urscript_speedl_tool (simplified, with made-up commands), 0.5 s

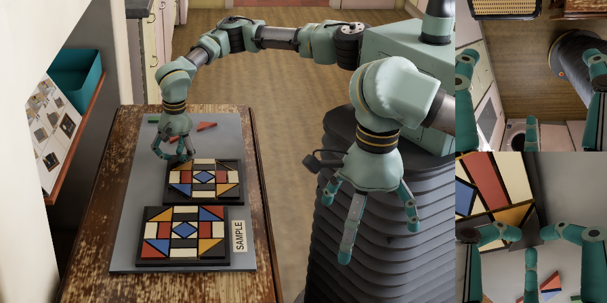R -133 809 1291, 0 100 -1, -72 1 69, 28, tips 0 -22 132, 20 10 133, -19 11 133. L 218 547 679, 0 100 0, -51 0 86, 142, tips 0 82 147, 71 -41 147, -71 -41 147. Base. Camera 1600, 1 52 85, 100 -1 0

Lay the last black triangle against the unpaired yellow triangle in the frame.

right: speedl(in_tool([-0.001, 0.000, 0.020, 0.00, 0.00, 0.00]), a=5)
right: rq_move(231)
right: set_thumb([0.000, 0.000, 0.000])
right: set_index([0.000, 0.000, 0.000])
right: set_middle([0.000, 0.000, 0.000])
left: speedl(in_tool([0.000, 0.000, 0.000, 0.00, 0.00, 0.00]), a=5)
left: rq_move(0)
left: set_thumb([0.000, 0.000, 0.000])
left: set_index([0.000, 0.000, 0.000])
left: set_middle([0.000, 0.000, 0.000])
set_base([0.000, 0.000, 0.000])
